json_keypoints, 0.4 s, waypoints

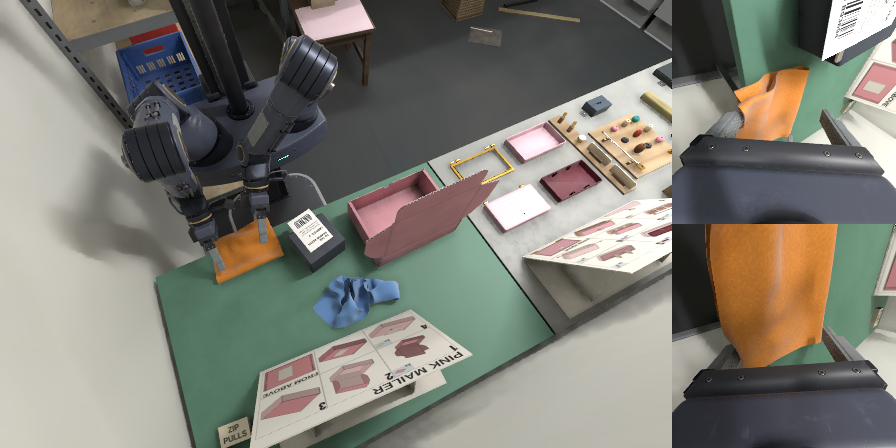R 369 -227 822, 64 -2 -77, 77 1 64, 108. L 367 -90 879, 58 -30 -76, 80 1 60, 108. Base. Camera 855 -50 1754, -42 17 -89, 42 91 -3
{"right": {"points": [292.4, -224.8, 914.7, 319.2, -227.4, 781.3, 418.3, -226.4, 863.0]}, "left": {"points": [298.1, -53.1, 970.1, 418.1, -89.1, 917.5, 316.3, -89.9, 840.6]}, "base": [0.0, 0.0, 0.000]}

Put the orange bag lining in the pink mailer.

{"right": {"points": [295.6, -225.8, 960.4, 321.2, -227.9, 826.7, 421.0, -227.1, 907.5]}, "left": {"points": [298.2, -53.1, 970.1, 418.2, -89.0, 917.4, 316.4, -89.9, 840.5]}}
